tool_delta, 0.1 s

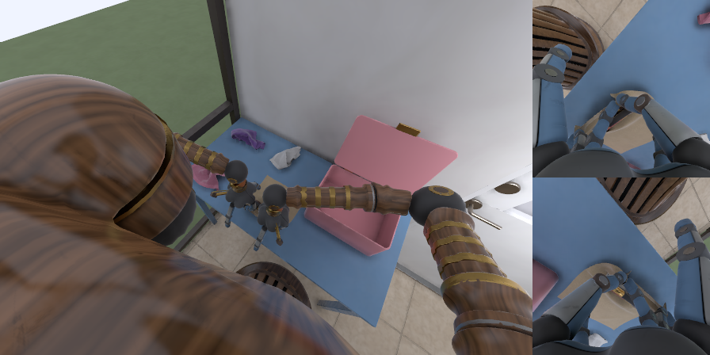R 28 829 267, 0 100 0, -82 0 57, 0, tips 0 1 177, 121 0 175, 0 20 177, -116 0 177. L -104 830 362, 0 100 0, -82 0 58, 0, tips 0 1 177, 115 0 177, 0 -19 177, -115 0 177. Base. Head 35 58. Camera 1685, 0 85 53, 100 0 0

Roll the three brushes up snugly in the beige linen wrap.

R491500495t500503498i500500500m500492496r500500500 L490500495500500500500t500496497i500500500m500507497r500500500 B500500500 E499500
